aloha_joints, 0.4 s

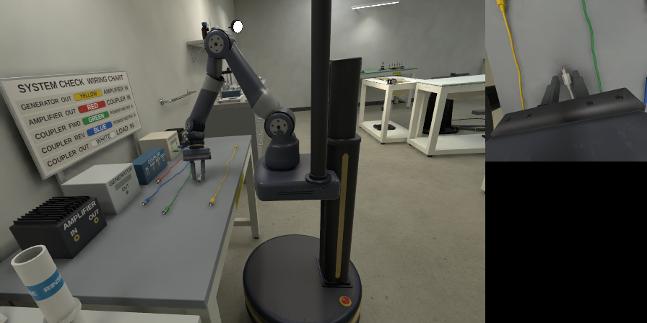R joints 8 39 108 37 46 -131, 415 50 20, -3 44 -90, 100 7 0, 28. Torso joints 479. Base. Camera 80 922 444, 15 -91 -38, -99 -11 -10
[0.133, 0.675, 1.881, 0.644, 0.798, -2.283, 0.25, 0.479, 0.000, 0.000, 0.000]

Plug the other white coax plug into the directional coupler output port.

[0.132, 0.691, 1.881, 0.653, 0.785, -2.296, 0.00, 0.479, 0.000, 0.000, 0.001]
